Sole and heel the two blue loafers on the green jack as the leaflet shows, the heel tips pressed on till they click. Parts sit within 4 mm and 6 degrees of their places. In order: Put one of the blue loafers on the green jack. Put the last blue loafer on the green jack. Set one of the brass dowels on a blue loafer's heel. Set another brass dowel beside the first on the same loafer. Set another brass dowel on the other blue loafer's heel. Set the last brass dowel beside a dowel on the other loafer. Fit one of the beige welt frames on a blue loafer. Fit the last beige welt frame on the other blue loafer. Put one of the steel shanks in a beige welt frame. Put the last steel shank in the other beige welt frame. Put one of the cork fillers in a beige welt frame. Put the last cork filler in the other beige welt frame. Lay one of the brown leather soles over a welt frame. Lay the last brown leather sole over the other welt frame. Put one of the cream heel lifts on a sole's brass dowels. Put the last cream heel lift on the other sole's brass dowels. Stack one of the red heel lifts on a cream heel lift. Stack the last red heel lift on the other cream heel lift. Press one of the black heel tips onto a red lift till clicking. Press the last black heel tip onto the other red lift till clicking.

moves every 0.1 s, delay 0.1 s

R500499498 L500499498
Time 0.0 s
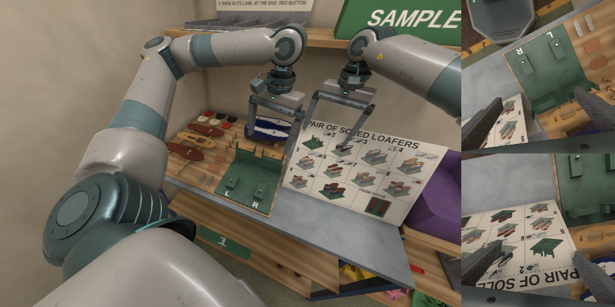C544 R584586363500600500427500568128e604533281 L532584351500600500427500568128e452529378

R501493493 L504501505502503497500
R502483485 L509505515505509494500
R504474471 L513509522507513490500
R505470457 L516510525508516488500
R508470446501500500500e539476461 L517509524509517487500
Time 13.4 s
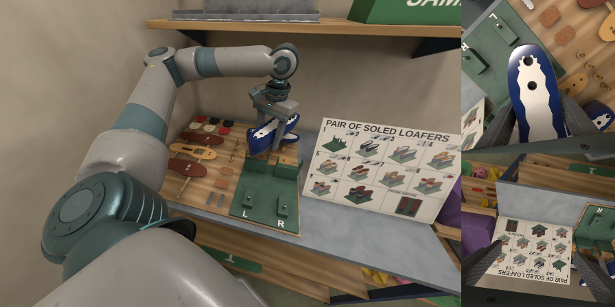C544 R603542261514584552403500526128e647522171 L535593357500600500429500571066e454533379

L513493447499481500500e533485497
L514496447499481500500e537486496
L516503448500482499500e540489495
L518511450500482499500e543493495
L519524458500483499500e543501495
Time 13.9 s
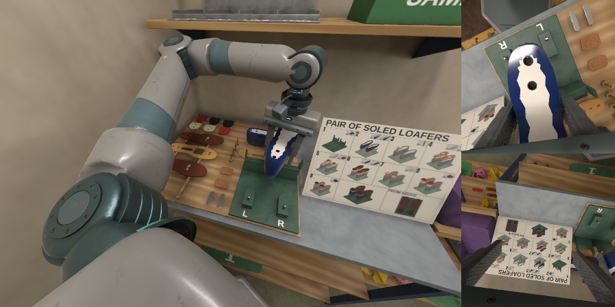C544 R603542261514584552403500526128e647522171 L541592335500600500412500548066e470528378

L519534469499483500500e539511497
L515539483499486500500e529519499
L512539493500489499500e520523501
L507533499500494499500e511521502
L503526501e506517502
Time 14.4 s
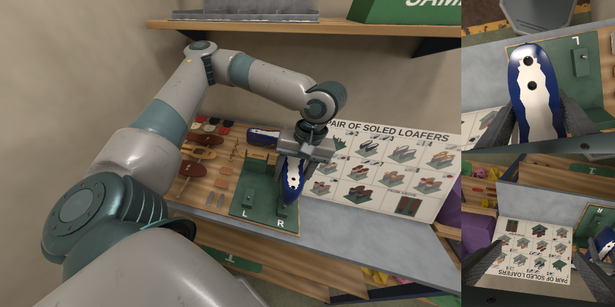C544 R603542261514584552403500526128e647522171 L548608325500600500404500529066e482534377

L501515500e503510501
L499506500e502505500
Le500500500
hold
hold
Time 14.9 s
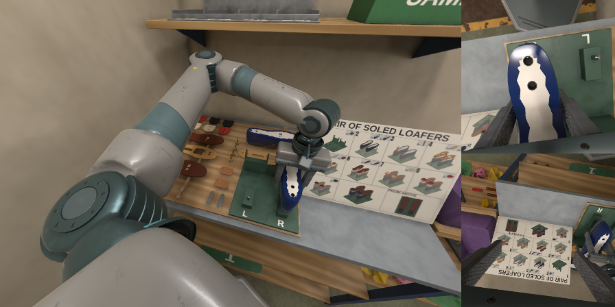C544 R603542261514584553403500526128e647522171 L549613326500600500404500528066e482537378

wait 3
L499497500
hold
hold
L499499500
L498501500
L498504500501499500500
L498505500
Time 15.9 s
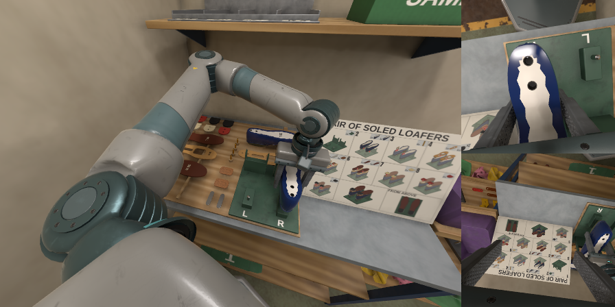C544 R603542261514584553403500526128e647522171 L548614326500600500404500527066e482537378

L499505500
L499505500
L499505500
L499505500
L499504500
